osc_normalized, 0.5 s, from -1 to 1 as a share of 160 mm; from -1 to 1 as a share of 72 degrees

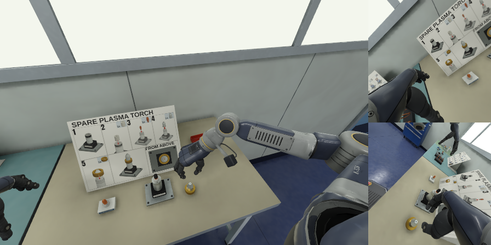R 404 -127 128, 1 1 -100, 10 99 1, 32, tips 15 24 124, 24 70 125, 6 70 125, -10 40 66, -21 39 60. L 378 333 212, 0 0 -100, -100 0 0, 96, tips 15 12 123, 21 -106 124, 4 -106 125, -13 -107 122, -28 -104 102. Base. Camera 115 -23 615, 75 -21 -63, -27 -96 0

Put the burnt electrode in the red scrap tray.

[0.111, 0.469, 0.269, -0.004, -0.001, -0.233, 0.34, 0.000, 0.000, 0.000, 0.000, 0.000, 0.000, 0.000, 0.000, 0.000, 0.000, 0.000, 0.000, 0.000, 0.000, 0.000, 0.001, 0.003, -0.001, 0.000, 0.000, 0.000, -1.00, 0.000, 0.000, 0.000, 0.000, 0.000, 0.000, 0.000, 0.000, 0.000, 0.000, 0.000, 0.000, 0.000, 0.000, 0.000, 0.000, 0.000, 0.000]
